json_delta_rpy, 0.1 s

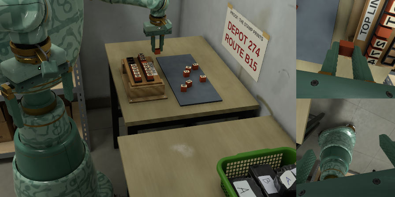R 411 -192 355, 0 0 -100, 0 -100 0, 110. L 132 518 124, 1 2 -100, -57 -82 -2, 23. Base. Camera 906 -446 760, -52 61 -59, 75 66 2

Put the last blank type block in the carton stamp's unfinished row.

{"left": {"position": {"x": -8.5, "y": -24.4, "z": -0.3}, "rotation": {"roll": 0.0, "pitch": -0.3, "yaw": -0.2}, "grip": 0.00}}
